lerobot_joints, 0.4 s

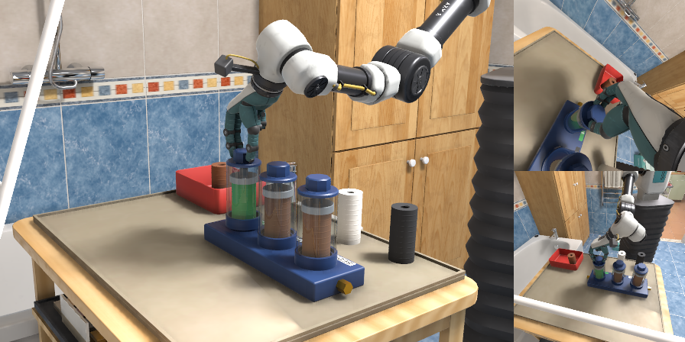R joints 43 17 56 -25 -109 99, 497 -485 992, 0 0 -100, -47 -88 0, 33, tips 16 23 125, 24 70 126, 6 71 126, -10 43 57, -22 41 51. Torso joints 447. Base. Camera 1429 112 1244, -83 -50 -25, -52 85 0
{"j1.pos": 43.0, "j2.pos": 16.9, "j3.pos": 56.1, "j4.pos": -25.1, "j5.pos": -109.1, "j6.pos": 98.6, "grip.pos": 34, "thumb_x.pos": 16.2, "thumb_y.pos": 23.0, "thumb_z.pos": 124.7, "index_x.pos": 24.2, "index_y.pos": 70.5, "index_z.pos": 126.0, "middle_x.pos": 6.2, "middle_y.pos": 70.8, "middle_z.pos": 125.6, "ring_x.pos": -10.0, "ring_y.pos": 42.5, "ring_z.pos": 57.0, "little_x.pos": -21.8, "little_y.pos": 41.0, "little_z.pos": 51.4, "t1.pos": 446.6, "forward.pos": 0.0, "left.pos": 0.0, "turn_left.pos": 0.0}

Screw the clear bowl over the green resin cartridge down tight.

{"j1.pos": 29.2, "j2.pos": 21.0, "j3.pos": 78.6, "j4.pos": -17.4, "j5.pos": -98.0, "j6.pos": 69.9, "grip.pos": 52, "thumb_x.pos": 15.4, "thumb_y.pos": 14.6, "thumb_z.pos": 124.7, "index_x.pos": 24.2, "index_y.pos": 79.1, "index_z.pos": 126.0, "middle_x.pos": 6.2, "middle_y.pos": 79.3, "middle_z.pos": 125.6, "ring_x.pos": -10.0, "ring_y.pos": 42.5, "ring_z.pos": 61.0, "little_x.pos": -21.4, "little_y.pos": 40.2, "little_z.pos": 56.1, "t1.pos": 446.6, "forward.pos": -0.1, "left.pos": 0.0, "turn_left.pos": 0.0}
